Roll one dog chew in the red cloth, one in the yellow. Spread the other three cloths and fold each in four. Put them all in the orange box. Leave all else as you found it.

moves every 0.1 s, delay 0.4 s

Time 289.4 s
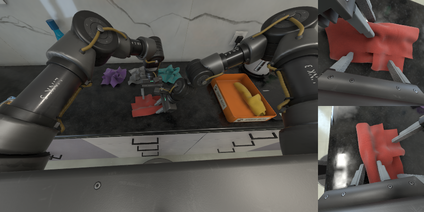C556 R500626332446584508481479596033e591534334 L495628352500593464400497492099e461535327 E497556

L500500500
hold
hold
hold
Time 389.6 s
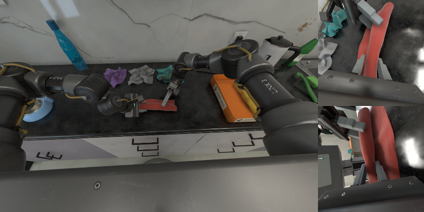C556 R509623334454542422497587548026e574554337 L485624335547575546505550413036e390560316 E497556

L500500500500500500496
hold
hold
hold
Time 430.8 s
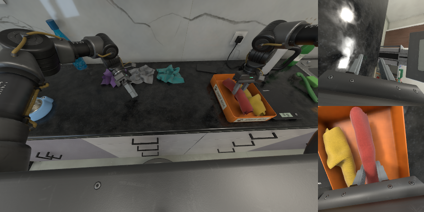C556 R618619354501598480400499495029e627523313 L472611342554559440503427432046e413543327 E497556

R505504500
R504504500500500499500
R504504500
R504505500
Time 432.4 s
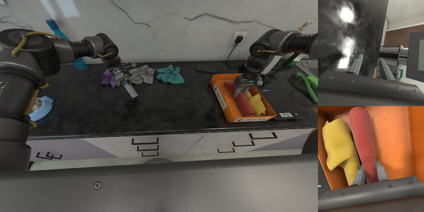C556 R624626355505598479400504495029e628529315 L472611342554559440503427432046e413543327 E497556

R500500500
hold
hold
hold
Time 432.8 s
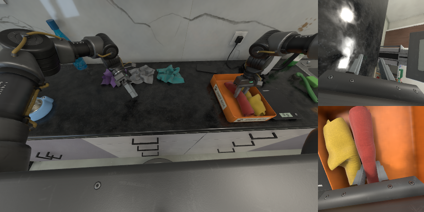C556 R625626355506598479400505495029e628529315 L472611342554559440503427432046e413543327 E497556

hold
R500500500
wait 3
R500501499
R500503499500500500511
Re503506499
R500502499500500500515
hold
R499499501
R498496501
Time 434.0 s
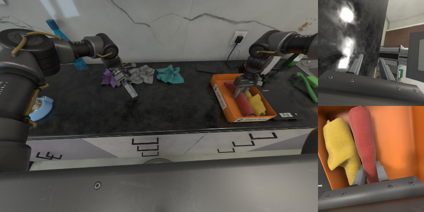C556 R625626355506598480400505495032e628530315 L472611342554559440503427432046e413543327 E497556

R497494501500500500503
R498492501
R499490502
R499487503
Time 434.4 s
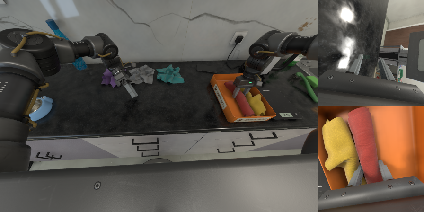C556 R625626355506598479400505495044e628530315 L472611342554559440503427432046e413543327 E497556

R499483504500500501500
R499481504
R499480503500500501500
R498479503500500502500
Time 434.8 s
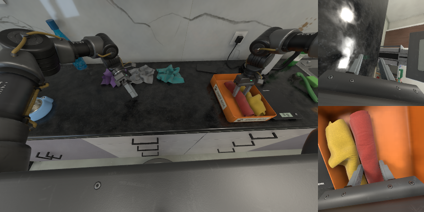C556 R624623355506598479400505495047e627528315 L472611342554559440503427432046e412543327 E497556

R498477503
R497475504500500502500
R496474503500500502500
R495476503
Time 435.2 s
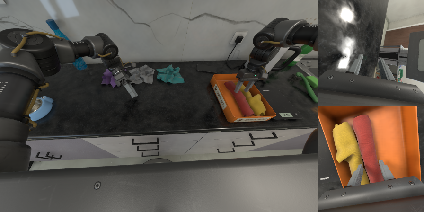C556 R624615357504598479400503495047e626524314 L472611342554559440503427432046e413543327 E497556

R496481502499500501500
R498489501
hold
hold
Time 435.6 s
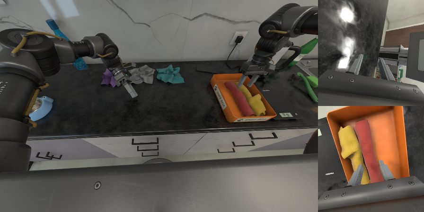C556 R622605358502598480400501495047e625519314 L472611342554559440503427432046e413543327 E497556

R500500500
hold
R495500502501502500500
R487500506502507499500
R479499510503511498500e492496505
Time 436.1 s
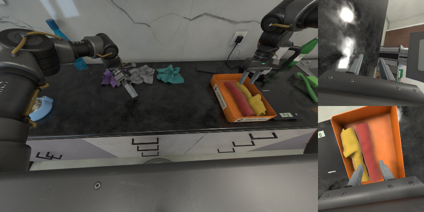C556 R622602359501598479400500495047e623518314 L472611342554559440503427432046e413543327 E497556

R474499512503513498500e488493506
R471498513503514498500e486493507
R469499514503515498500
R468499515503517497497
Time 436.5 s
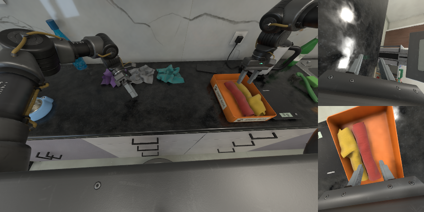C556 R618603361501598481400502503047e622518315 L472611342554559440503427432046e412543327 E497556

R467500516504518497500
R466499516504518498500
R464499516504518499500
R465499516503518499500e480500511
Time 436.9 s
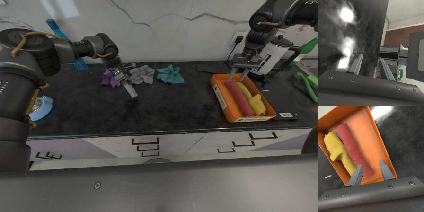C556 R606602366501599484403504523047e616517318 L472611342554559440503427432046e413543327 E497556

R466499516503518498500e478500511
R467500515503518498500e479501510
R468500514503518499497e479500509
R469500513503518499500e477498509
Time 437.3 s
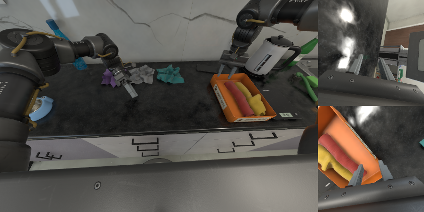C556 R592602372500599489412505546044e610518323 L472611342554559440503427432046e413543327 E497556

R470501513503518499500e477500509
R470504513502518499500
R469507513502518499500
R469510513502519499500
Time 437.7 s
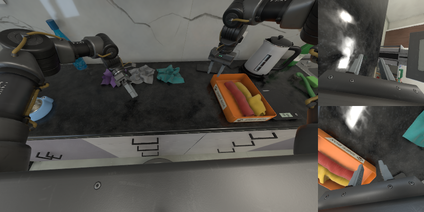C556 R580602378500600493426505567042e601517326 L472611342554559440503427432046e413543327 E497556

R469512513502519500500
R469513512502519500500
R470514512502519500500
R471514512502519499500
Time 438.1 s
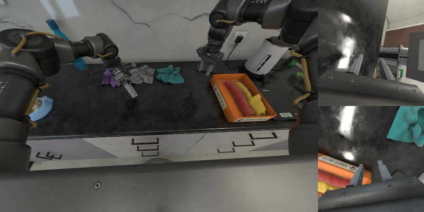C556 R568604383500600496444504583041e591521331 L472611342554559440503427432046e413543327 E497556

R473515511501518500500
R474514510501516500500
R477513509502515500500
R479511508502513500500
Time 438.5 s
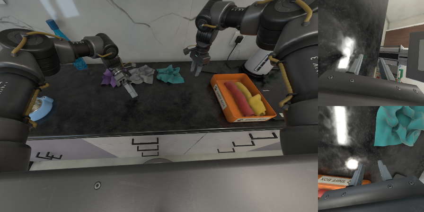C556 R556610388500600498468502595041e581527334 L472611342554559440503427432046e413543327 E497556

R483509507501511500500
R488506505501507500500
R494503503501504500500
hold
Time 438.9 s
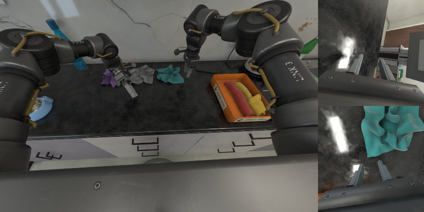C556 R547615392500600500488500599041e571533336 L472611342554559440503427432046e413543327 E497556

hold
hold
R500505500
R500511501
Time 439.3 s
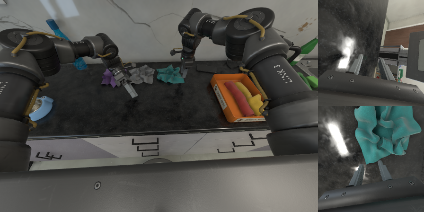C556 R544617393500600500495499600041e567535337 L472611342554559440503427432046e413543327 E497556

R500517502499500500500
R500518502
R499517501
R500515501500499500500
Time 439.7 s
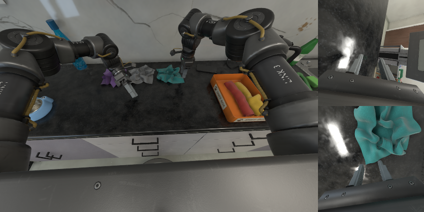C556 R544618393500600501495499600041e567537337 L472611342554559440503427432046e413543327 E497556

R500512501
R500510501
R500508501
R500506501
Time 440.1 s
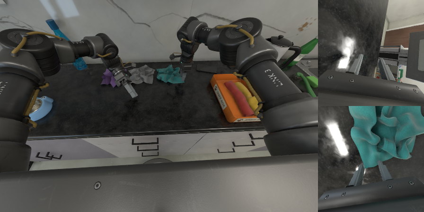C556 R543625394500600500495500600041e564541337 L472611342554559440503427432046e413543327 E497556

hold
R500501500500500500497
hold
hold
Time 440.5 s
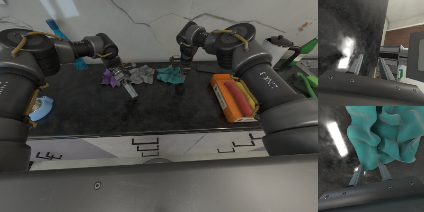C556 R544629394500600500494500600041e563544337 L472611342554559440503427432046e413543327 E497556

hold
hold
hold
R500501500
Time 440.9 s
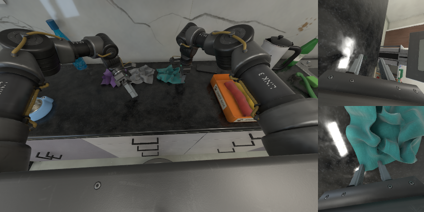C556 R544629394500600500494500600038e563544337 L472611342554559440503427432046e413543327 E497556

R500502500
R500504499
R500505499
hold
hold
R500505500500500500496
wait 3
R500504500
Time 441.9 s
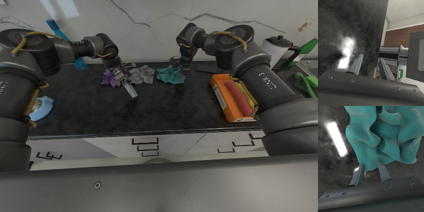C556 R544629395500600500495500600038e563545338 L472611342554559440503427432046e413543327 E497556

hold
R500505500499500500496
hold
hold
R500504500500500500500
